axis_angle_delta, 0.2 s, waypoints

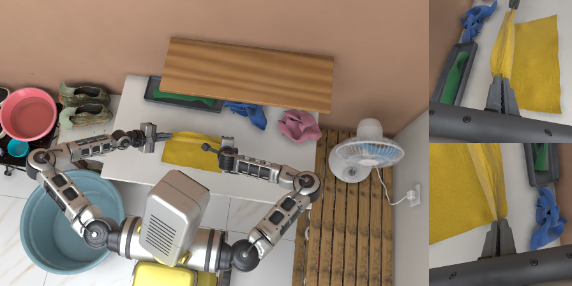R 483 -97 858, 56 14 -81, 82 -2 57, 3. L 476 132 880, 40 -69 -61, -82 2 -57, 2. Base. Camera -19 -168 2320, 32 7 -94, 16 -99 -2

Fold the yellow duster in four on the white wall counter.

right position: -1.2 0.1 -0.7; rotation: -0.28 -0.75 -0.61 2.0; gripper: 0.4
left position: -1.7 0.2 -1.1; rotation: 0.25 -0.96 -0.08 3.4; gripper: 0.4
base: 0.0 0.0 0.0
